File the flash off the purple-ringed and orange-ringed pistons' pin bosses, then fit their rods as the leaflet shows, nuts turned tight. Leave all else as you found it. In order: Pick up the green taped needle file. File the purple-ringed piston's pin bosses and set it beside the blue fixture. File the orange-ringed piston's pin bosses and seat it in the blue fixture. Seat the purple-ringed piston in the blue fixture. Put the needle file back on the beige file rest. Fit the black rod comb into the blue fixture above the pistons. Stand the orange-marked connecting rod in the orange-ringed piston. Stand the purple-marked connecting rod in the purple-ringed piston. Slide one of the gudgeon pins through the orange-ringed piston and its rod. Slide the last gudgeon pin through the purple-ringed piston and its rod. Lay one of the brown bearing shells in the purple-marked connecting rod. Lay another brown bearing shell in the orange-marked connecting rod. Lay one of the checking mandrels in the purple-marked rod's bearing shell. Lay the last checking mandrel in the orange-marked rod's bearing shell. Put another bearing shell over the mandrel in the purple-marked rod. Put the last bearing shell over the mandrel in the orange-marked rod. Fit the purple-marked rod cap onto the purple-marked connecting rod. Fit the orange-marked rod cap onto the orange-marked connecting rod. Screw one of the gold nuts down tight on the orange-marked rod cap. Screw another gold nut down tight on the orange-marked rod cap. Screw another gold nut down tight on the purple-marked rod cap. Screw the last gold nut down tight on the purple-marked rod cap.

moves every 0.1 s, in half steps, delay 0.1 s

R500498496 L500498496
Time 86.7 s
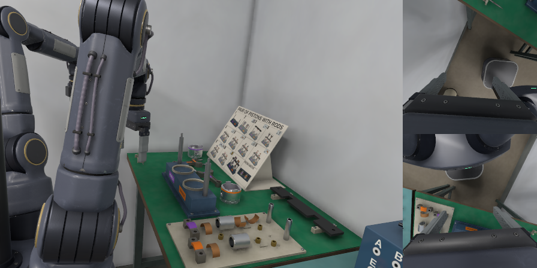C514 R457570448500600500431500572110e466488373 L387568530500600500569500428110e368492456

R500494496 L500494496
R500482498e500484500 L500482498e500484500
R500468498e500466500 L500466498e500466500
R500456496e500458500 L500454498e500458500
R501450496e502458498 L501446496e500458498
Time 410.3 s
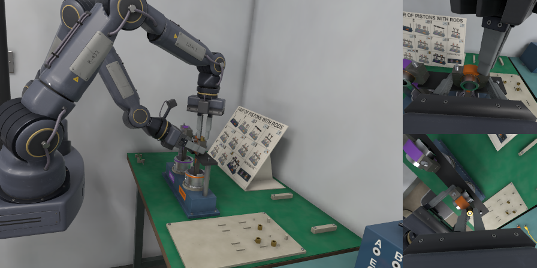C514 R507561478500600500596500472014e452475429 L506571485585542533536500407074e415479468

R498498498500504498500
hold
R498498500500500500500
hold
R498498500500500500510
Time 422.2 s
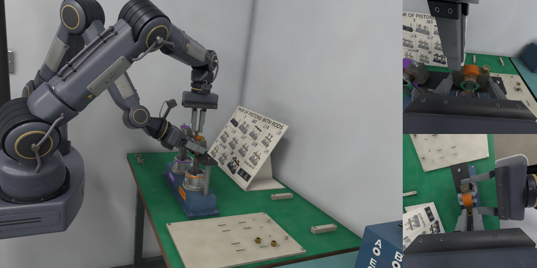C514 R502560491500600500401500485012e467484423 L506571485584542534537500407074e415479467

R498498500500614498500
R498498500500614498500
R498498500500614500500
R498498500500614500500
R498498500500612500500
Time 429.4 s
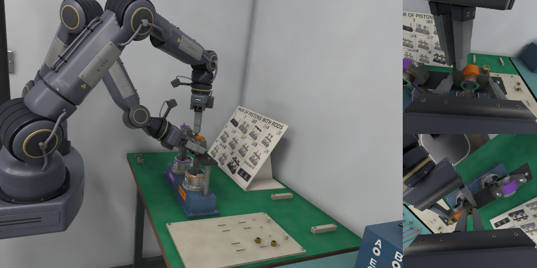C514 R502560491500600500521500598012e457479431 L506571485584542533537500407074e415479467

R498500500500614500500
R498500498500610500500
R498500498498604500510
R498500498498576500508
R498500498500542498500
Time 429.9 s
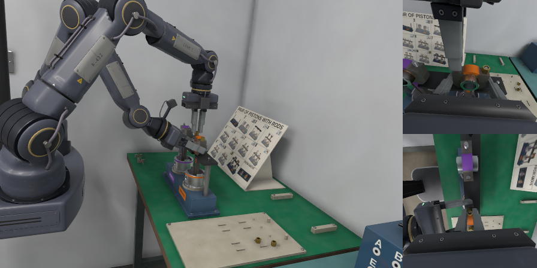C514 R502560492499600500594500534012e451478436 L506571485584542533537500407074e415479467

R498500498500518498500
hold
hold
hold
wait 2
R498498500500452500500
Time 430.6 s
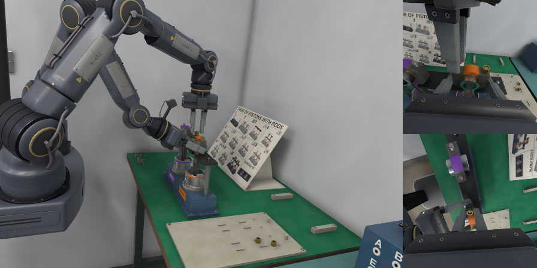C514 R502560491500600500598500522020e450477437 L506571485584542533537500407074e415479467

R498498500500404500500
R498498500500388500500e529508476
R498498500500388500500
R498498500500388500500
R496498500500388500500
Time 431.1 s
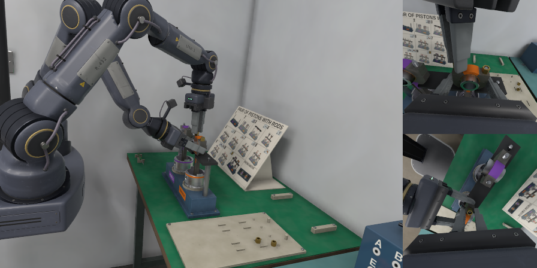C514 R502560491500600500545500589020e455479432 L506571485584542533537500407074e415479467

R498498500500386500500
R498498500500386500500
R498500500500388500500
R496500500500388500500
R498498500500388500500
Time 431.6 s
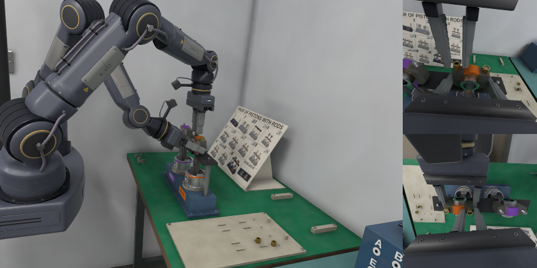C514 R502560491500600500444500583020e460481428 L506571485584542533537500407074e415479467

R498498500500386500500
R498500500500386500500
R498500500500388498500
R498498500500386498500
R496498500500386500500
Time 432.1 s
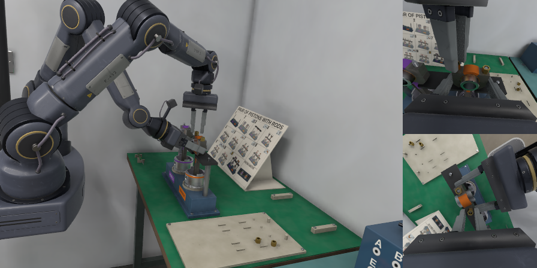C514 R502560492500600500400500491020e466484424 L506571485584542533537500407074e415479467

R496500500500386500500
R498500500500388500500
R498498500500386500500e525522487
R498498500500386500500
R498500500500386500500
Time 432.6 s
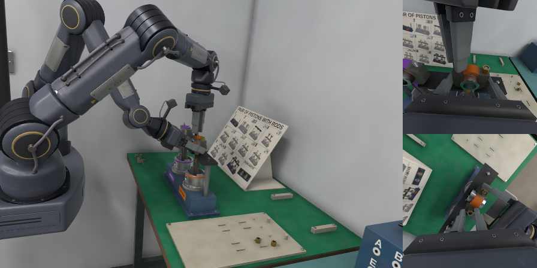C514 R502560492500600500462500408020e471488421 L506571485584542533537500407074e415479467

R498498500500388500500
R498498500500388500500
R496498500502394500480
R498500500502422500500
R498500500500458498500
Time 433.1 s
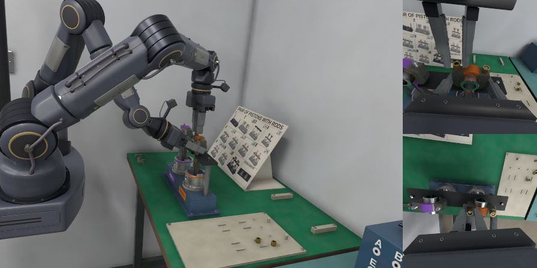C514 R502560492500600500558501418020e476493418 L506571485584542533537500407074e415479467

R498498500500482498500
R496498500
hold
hold
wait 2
R498498500500548500500
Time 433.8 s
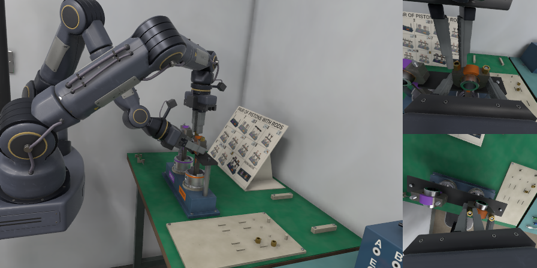C514 R502560492500600500568500426012e476493418 L506571485584542533537500407074e415479467

R498498500500594500500
R496498500500610500500e489488509
R496498500500614500500
R496498500500612500500
R496498500500612500500
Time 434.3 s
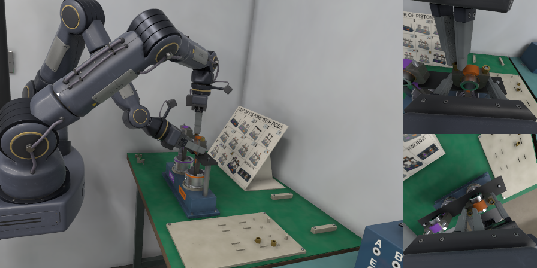C514 R502560491500600500486500401012e473490419 L506571485584542534537500407074e415479467

R496498502500612500500
R496498502500612500500
R496498502500614500500
R498498502500614500500
R498498502500614500500
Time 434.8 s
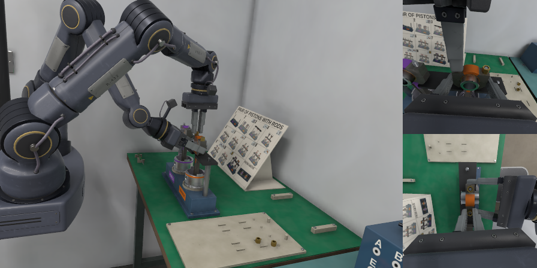C514 R502560491500600500406500465012e468486423 L506571485584542534537500407074e415479468

R499498504500612500500
R499498504500616500500
R498498502502614498500
R498498502502614498500
R500498502500612500500e488494514
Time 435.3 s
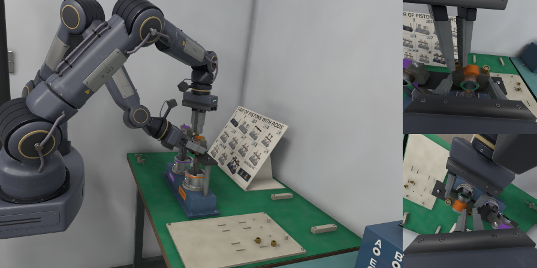C514 R502560491500600500424500565012e463482427 L506571485584542533537500407074e415479468

R500498502500612500500
R500498502500614498500
R500498500500614498500
R500498500500614498500
R500498500500612498500
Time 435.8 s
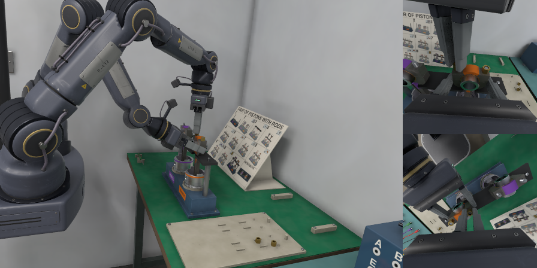C514 R502560492499600500520500598012e458480431 L506571485584542533537500407074e415479468

R500498500500614498500
R500498498500616500500
R500498498500606500510
R500498498498574498508
R498498498498542498500
